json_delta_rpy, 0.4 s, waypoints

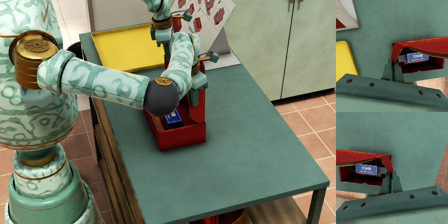R 490 -144 197, 15 5 -99, 33 -95 0, 6. L 494 121 194, 14 -6 -99, -36 -93 1, 5. Base. Camera 41 -1409 1228, 22 75 -63, 96 -29 -2

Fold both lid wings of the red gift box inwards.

{"right": {"position": {"x": -2.7, "y": 5.5, "z": -0.5}, "rotation": {"roll": 0.4, "pitch": -0.6, "yaw": -8.4}, "grip": 0.06}, "left": {"position": {"x": -2.9, "y": -5.5, "z": 0.0}, "rotation": {"roll": -0.4, "pitch": -0.7, "yaw": 8.3}, "grip": 0.06}}
